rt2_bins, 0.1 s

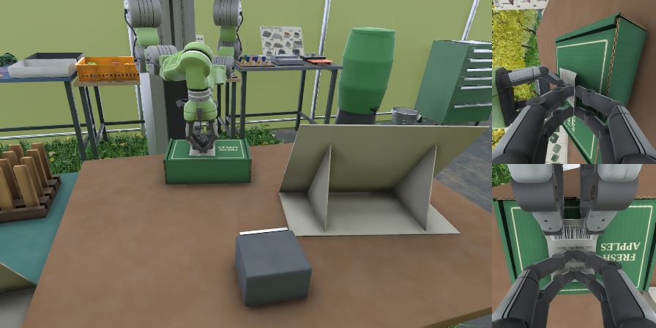R 575 -269 96, -3 6 -100, 57 82 4, 0, tips 18 -7 146, 18 5 146, -18 7 146, -18 -6 146. L 521 -231 107, 68 -47 -56, -46 32 -83, 0, tips 19 7 145, 18 -5 146, -18 -6 146, -18 6 146. Base. Camera 1321 -744 486, -67 59 -45, 65 76 3

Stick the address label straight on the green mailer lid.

0 128 128 128 128 128 128 255 128 130 127 128 126 127 128 126 127 128 130 127 128 128 128 128 128 128 255 128 128 128 128 128 128 128 128 128 128 128 128 128 128 128
